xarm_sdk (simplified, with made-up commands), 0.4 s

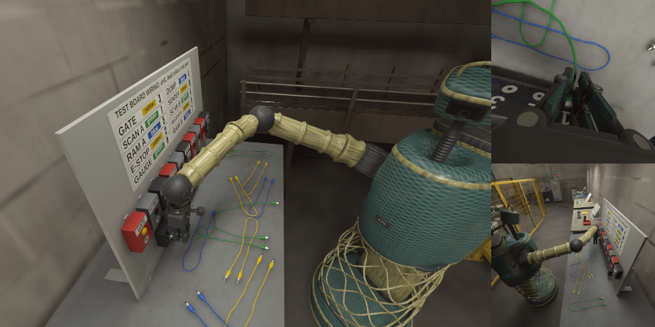R 919 -277 100, 6 -4 -100, 54 84 0, 12. Base. Camera 969 321 831, -37 -72 -58, -90 44 2
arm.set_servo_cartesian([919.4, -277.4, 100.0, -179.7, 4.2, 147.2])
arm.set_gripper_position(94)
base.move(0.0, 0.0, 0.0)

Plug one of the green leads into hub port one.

arm.set_servo_cartesian([918.4, -277.0, 100.5, -179.7, 4.1, 147.1])
arm.set_gripper_position(254)
base.move(-0.1, 0.0, 0.0)
